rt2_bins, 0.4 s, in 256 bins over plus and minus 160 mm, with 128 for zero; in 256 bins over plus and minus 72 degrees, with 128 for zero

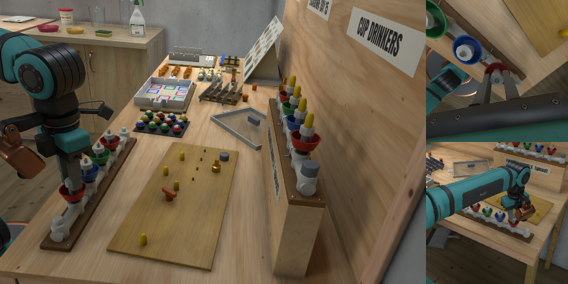R 435 -108 96, 0 0 -100, 81 -58 0, 24. Camera 729 -625 496, -3 88 -48, 100 6 6

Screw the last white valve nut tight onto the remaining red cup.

0 128 128 128 128 128 52 211
